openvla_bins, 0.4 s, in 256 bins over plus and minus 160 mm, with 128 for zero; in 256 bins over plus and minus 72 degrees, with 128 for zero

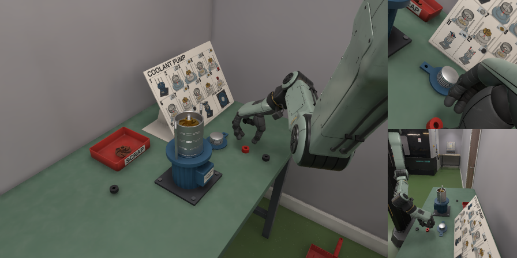R 191 27 1022, -1 81 58, -82 -34 47, 35, tips 19 29 149, 30 83 150, 8 83 150, -14 49 79. Camera 678, 1 -82 -58

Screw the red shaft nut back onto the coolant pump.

127 149 142 128 128 128 76 128 128 128 128 128 128 128 128 128 128 128 128
